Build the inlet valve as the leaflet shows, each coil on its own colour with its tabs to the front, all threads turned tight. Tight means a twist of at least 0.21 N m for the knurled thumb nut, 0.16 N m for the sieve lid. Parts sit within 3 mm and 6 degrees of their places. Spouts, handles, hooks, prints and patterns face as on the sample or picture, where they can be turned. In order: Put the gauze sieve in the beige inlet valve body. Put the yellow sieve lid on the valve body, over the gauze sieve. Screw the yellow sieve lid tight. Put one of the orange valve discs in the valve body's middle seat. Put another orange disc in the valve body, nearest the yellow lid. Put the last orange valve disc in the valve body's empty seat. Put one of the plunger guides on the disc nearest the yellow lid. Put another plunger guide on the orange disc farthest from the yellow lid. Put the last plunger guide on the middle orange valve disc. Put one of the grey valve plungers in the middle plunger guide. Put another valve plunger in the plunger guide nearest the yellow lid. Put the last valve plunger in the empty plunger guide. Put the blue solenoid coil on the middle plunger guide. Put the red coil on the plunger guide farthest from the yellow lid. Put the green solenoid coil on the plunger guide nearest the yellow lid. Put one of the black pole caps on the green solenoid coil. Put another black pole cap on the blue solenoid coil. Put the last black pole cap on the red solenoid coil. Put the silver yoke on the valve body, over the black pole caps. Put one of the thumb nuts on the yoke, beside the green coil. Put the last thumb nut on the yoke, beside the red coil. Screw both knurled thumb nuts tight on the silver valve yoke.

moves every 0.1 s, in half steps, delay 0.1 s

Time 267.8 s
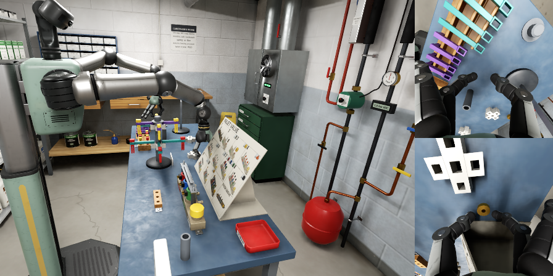C521 R498637536505599487592500539028t500476645i523602629m500522646r477602629e454535488 L411614650500600500568500574024t500522645i523400632m500480647r477397629e345517623

Rt500500501i500501499m500503502r500501499
R498502497t500509498i500499500m500488497r500499501
Rt500520492i500496503m500471486r500494505
R498490497t500525488i500495504m500464479r500494505
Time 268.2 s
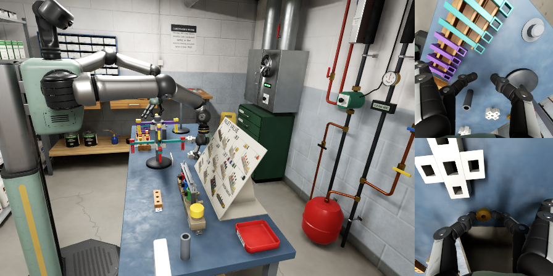C521 R498640536505599487592500539023t500478644i523600631m500519646r477602630e454538489 L411614650500600500568500574024t500522645i523400632m500480647r477397629e345517623

R498472497t500521491i500495504m500470484r500494505
R500446496502492499500t500520492i500496503m500472486r500494505
R497424495500478500500t500518493i500497502m500474488r500493505
R496412493500460500500t500517494m500475489r500493504
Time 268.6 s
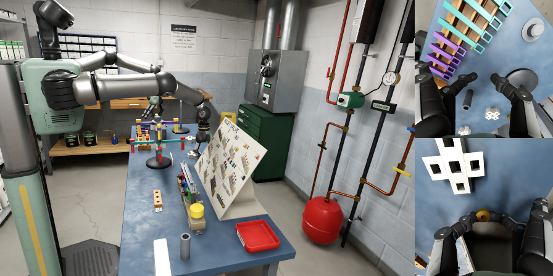C521 R498634536506599488591500541019t500480644i523592638m500517645r477595635e455534487 L411614650500600500568500574024t500522645i523400632m500480647r477397629e345517623

R495408492500444500500m500476489r500493504
R495418489498436501500t500516495i500501499m500476490r500493504e496430474
R498426489498432501500t500515495m500477490r500493504e492434476
R498436485500432500500t500514495i500502499m500479491r500493504e495442470
